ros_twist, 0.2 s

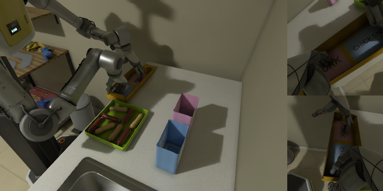R 457 -50 53, -49 -1 -87, 69 61 -39, 19, tips 16 34 133, 25 69 135, 6 69 135, -11 74 132. L 543 154 35, -31 19 -93, -81 46 36, 104, tips 6 29 124, 25 -130 123, 7 -127 124, -11 -131 120. Base. Camera 575 -757 607, 5 77 -64, 100 -8 -1

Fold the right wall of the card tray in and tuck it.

right_twist: {linear: {x: 0.007, y: 0.019, z: 0.024}, angular: {x: -0.18, y: 0.39, z: -0.56}}
right_gripper: {position: 0.025}
right_thumb: {thumb_x: -0.004, thumb_y: -0.007, thumb_z: 0.005}
right_index: {index_x: 0.000, index_y: 0.000, index_z: 0.000}
right_middle: {middle_x: 0.000, middle_y: 0.005, middle_z: 0.004}
right_ring: {ring_x: 0.000, ring_y: 0.000, ring_z: 0.000}
left_twist: {linear: {x: 0.000, y: 0.000, z: 0.000}, angular: {x: 0.00, y: 0.00, z: 0.00}}
left_gripper: {position: 0.104}
left_thumb: {thumb_x: 0.000, thumb_y: 0.000, thumb_z: 0.000}
left_index: {index_x: 0.000, index_y: 0.000, index_z: 0.000}
left_middle: {middle_x: 0.000, middle_y: 0.000, middle_z: 0.000}
left_ring: {ring_x: 0.000, ring_y: 0.000, ring_z: 0.000}
cmd_vel: {linear: {x: 0.000, y: 0.000}, angular: {z: 0.00}}
